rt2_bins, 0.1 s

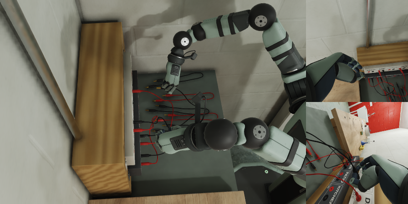R 558 -290 296, 45 8 -89, -1 100 9, 2, tips 14 28 90, 15 48 92, 5 38 52, -9 36 47. L 586 26 587, 4 -61 -79, -92 -33 20, 9, tips 13 -29 105, 18 -50 105, 3 -50 105, -10 -51 102. Base. Camera 639 380 1363, -2 -50 -87, -100 6 -1

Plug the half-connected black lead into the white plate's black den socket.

0 143 119 126 133 121 127 255 128 128 128 128 127 127 128 128 128 128 128 128 128 128 128 128 128 128 227 128 128 128 128 128 128 128 128 128 128 128 128 128 128 128
